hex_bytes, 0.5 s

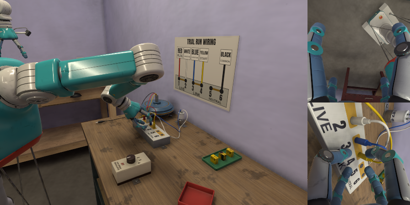R -40 367 788, 66 72 23, 70 -47 -54, 35, tips 0 -25 123, 24 0 123, 0 24 123, -26 0 124. L -692 71 920, 0 100 0, 99 0 -14, 126, tips 0 73 123, 73 0 123, 0 -73 123, -73 0 123. Base. Camera 443, 0 33 94, 100 1 0

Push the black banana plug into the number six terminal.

9963F546FBDC3F877BBD880081280080080080080080080081B8007FC800800800800800800000800800800800800800800800800800800800800800800
